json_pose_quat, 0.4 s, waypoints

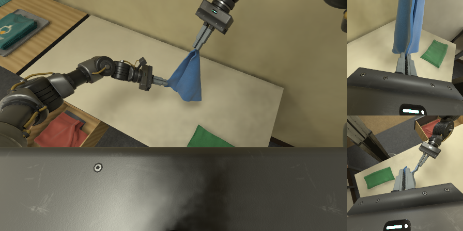R 554 -85 613, -45 50 -74, 68 73 7, 5. L 555 42 395, 2 -91 -42, -100 1 -8, 4. Base. Head 0 66. Camera 110 -1 996, 41 0 -91, 0 -100 0
{"right": {"position": [0.554, -0.085, 0.613], "rotation": [0.321, -0.332, -0.872, -0.163], "gripper": 0.005}, "left": {"position": [0.555, 0.042, 0.395], "rotation": [0.358, 0.577, -0.614, 0.401], "gripper": 0.004}, "base": [0.000, 0.000, 0.000], "head": [0.000, 1.151]}

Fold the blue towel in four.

{"right": {"position": [0.571, -0.092, 0.611], "rotation": [0.271, -0.387, -0.859, -0.199], "gripper": 0.007}, "left": {"position": [0.574, 0.069, 0.418], "rotation": [0.313, 0.589, -0.630, 0.398], "gripper": 0.006}, "head": [0.001, 1.150]}
